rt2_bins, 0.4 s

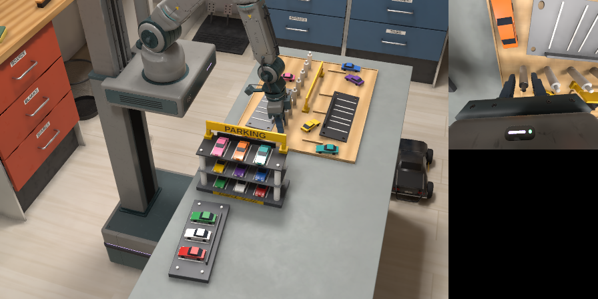R 492 -50 872, 17 2 -98, -11 99 0, 34. Base. Camera 801 -1412 2041, -26 69 -67, 95 32 -4

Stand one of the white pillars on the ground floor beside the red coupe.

0 127 128 127 127 127 128 255 128 128 128
